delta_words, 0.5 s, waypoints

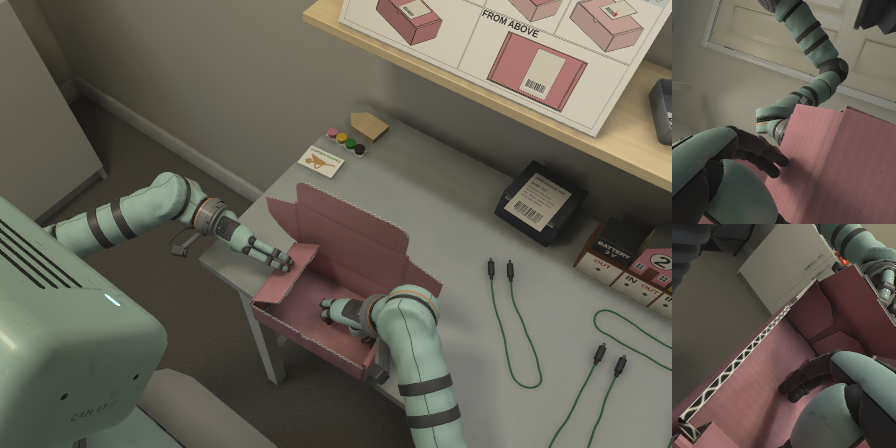R 21 838 340, 5 100 8, -84 0 55, 58, tips 12 5 104, 17 74 105, 4 77 105. L -100 768 434, 74 67 -12, -49 65 58, 65, tips 12 -1 105, 18 -79 105, 4 -78 105. Base. Camera 1653, 0 83 55, 100 0 0

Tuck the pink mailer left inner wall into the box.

R right 1 down 7 tipaway 0 open 4t501498500i500502500m500499500 L right 20 down 23 near 4 tipaway 10 ccw 4 tipleft 4 close 25t501498500i500505500m500504500 B500500500
